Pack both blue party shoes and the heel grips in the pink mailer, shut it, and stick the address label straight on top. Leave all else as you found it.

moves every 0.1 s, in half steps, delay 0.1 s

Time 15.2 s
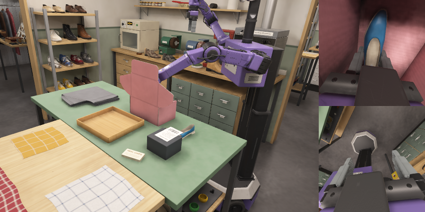C523 R558534664500600499492501600094e604514726 L492645549490599490567514573040e570549552

hold
hold
L502492501
L505454505
L508410510
L513372514
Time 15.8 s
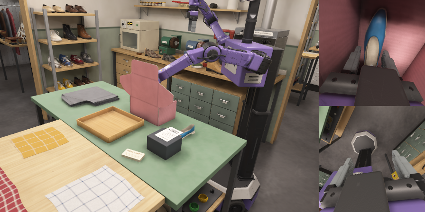C523 R558534664500600499492501600094e604514726 L492644549490599490567514573051e570548551

L517358515500498500500
L525366509500492500500
L532382498502484501500
L546412481504472501500
L558436468505462503500
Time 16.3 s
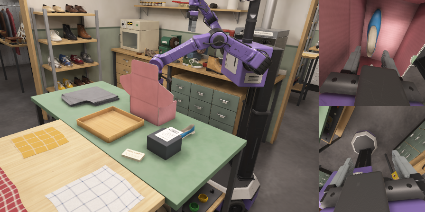C523 R559534665500600499492501600094e604514726 L496620551490599489565515574051e577530552

L567456458505454503500
L570464455507450506500
L573468453507448506500
L572472455507448506500
L571478453505448505500
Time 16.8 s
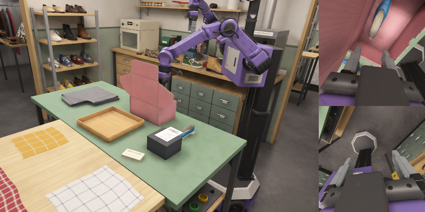C523 R559534664500600499492501600094e604514726 L508610544489599490541514590051e587515550

L567486450505448505505
L566498447505448505500
L562508444505448505505
L561520442505448505500
L560528439507448506505
